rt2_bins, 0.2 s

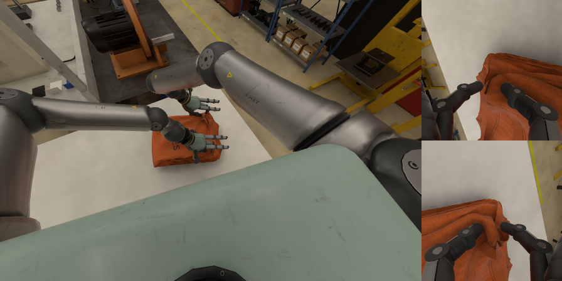R 588 -114 108, -2 -50 -87, -18 -85 50, 24, tips 0 -22 145, 23 103 129, 0 20 147, -23 99 132. L 371 -82 107, -8 -50 -86, 15 85 -50, 24, tips 0 22 145, 23 -100 131, 0 -20 147, -23 -103 129. Base. Camera 116 -17 738, 42 -13 -90, -29 -96 0

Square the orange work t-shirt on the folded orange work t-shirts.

0 128 129 128 129 128 128 214 128 129 128 128 128 128 128 126 128 128 128 128 128 128 128 128 128 128 215 128 126 128 128 129 129 128 130 128 128 128 128 128 128 128
